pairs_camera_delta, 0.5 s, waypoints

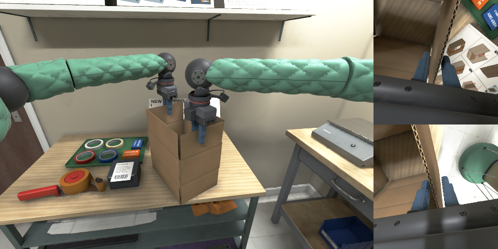R 39 45 576, 0 90 44, 55 37 -75, 24. L -88 -62 795, 0 90 44, -55 -37 75, 24. Base. Camera 572, 0 -90 -44

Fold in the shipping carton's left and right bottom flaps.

R: position x=+8 y=-48 z=-13 grip=+40 | L: position x=+4 y=-42 z=-31 grip=+10 | base forward=+0 left=+1 turn_left=+0.0
